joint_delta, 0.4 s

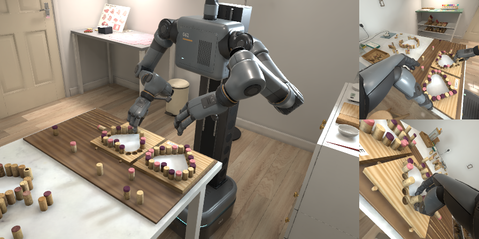R joints 8 34 -58 126 -15 -81 45, 430 -69 52, 13 -22 -97, 95 32 6, 7, tips 14 31 123, 25 63 125, 6 44 68, -13 41 60. L joints 21 60 8 101 99 -96 3, 512 328 282, -36 -36 -86, -82 57 10, 96, tips 17 13 122, 29 -106 123, 6 -107 125, -18 -107 121. Torso joints 630. Base. Camera 1107 771 675, -67 -58 -47, -68 74 6

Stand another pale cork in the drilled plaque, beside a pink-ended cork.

R504497504509508486493508t501493500i500505500m500500503r500499503 L498501502500501499499500 B500500500
